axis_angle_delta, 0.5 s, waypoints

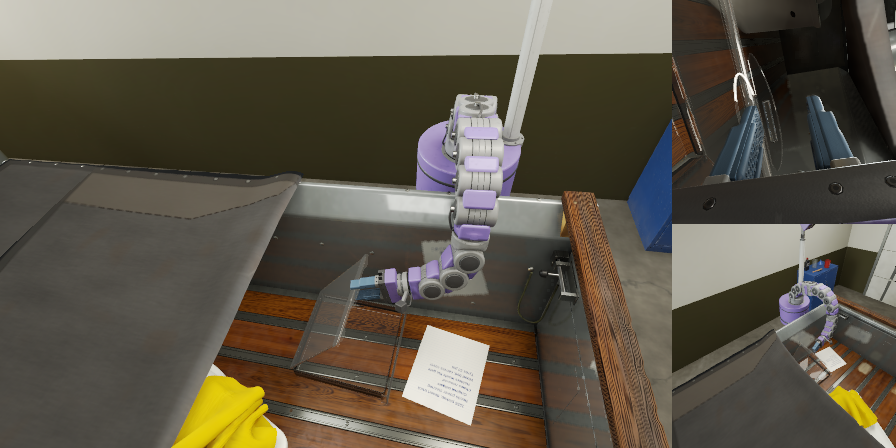R 539 -342 353, 5 -98 -20, -3 -20 98, 40. Base. Camera 1202 -204 1309, -69 -18 -71, -14 98 -11

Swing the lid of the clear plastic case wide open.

position: -1.5 -9.2 4.6; rotation: -0.97 -0.03 -0.24 1.4; gripper: 3.1
base: 0.0 0.0 0.0
